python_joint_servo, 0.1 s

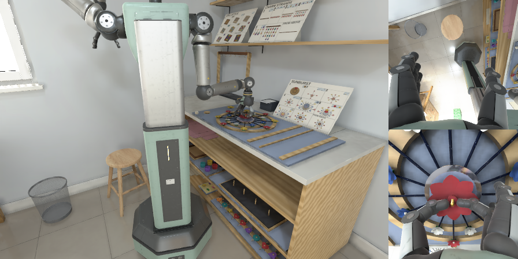R joints -10 -4 63 105 42 -100 -125, 134 -564 844, -1 1 -100, 93 36 -1, 13, tips 0 -17 129, 23 83 143, 0 14 131, -23 83 143. L joints 161 52 -139 121 -83 39 -127, 411 330 1315, 0 0 -100, 0 -100 0, 126, tips 0 76 145, 23 -74 147, 0 -74 147, -23 -74 147. Torso joints 889. Base. Camera -1118 34 1308, 91 -17 -38, -19 -98 -2
right.servo_j([-0.176, -0.068, 1.098, 1.839, 0.730, -1.753, -2.187])
right.gripper.move(0.013)
right.move_thumb(0.000, -0.017, 0.129)
right.move_index(0.023, 0.083, 0.143)
right.move_middle(0.000, 0.014, 0.131)
right.move_ring(-0.023, 0.083, 0.143)
left.servo_j([2.812, 0.904, -2.424, 2.109, -1.457, 0.679, -2.214])
left.gripper.move(0.126)
left.move_thumb(0.000, 0.076, 0.145)
left.move_index(0.023, -0.074, 0.147)
left.move_middle(0.000, -0.074, 0.147)
left.move_ring(-0.023, -0.074, 0.147)
torso.move(0.889)
base.move(0.000, 0.000, 0.000)

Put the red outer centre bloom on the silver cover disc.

right.servo_j([-0.208, -0.059, 1.072, 1.888, 0.728, -1.792, -2.151])
right.gripper.move(0.016)
right.move_thumb(0.000, -0.019, 0.129)
right.move_index(0.023, 0.083, 0.142)
right.move_middle(0.000, 0.016, 0.131)
left.servo_j([2.813, 0.905, -2.424, 2.110, -1.458, 0.679, -2.214])
